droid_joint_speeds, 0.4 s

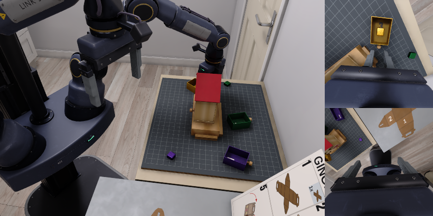R joints -46 37 -10 43 -11 112 34, 446 4 386, 0 0 -100, 0 -100 0, 110. L joints 0 38 -57 82 16 62 117, 412 520 66, -7 2 -100, 19 98 0, 27. Torso joints 439. Base. Camera 782 -276 700, -46 59 -66, 80 61 -1

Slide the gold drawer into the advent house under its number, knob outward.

[0.00, 0.00, 0.00, 0.00, 0.00, 0.00, 0.00, 0.00, 0.11, 0.08, 0.07, 0.10, 0.06, -0.18, -0.09, 0.75, 0.000, 0.000, 0.000, 0.000]
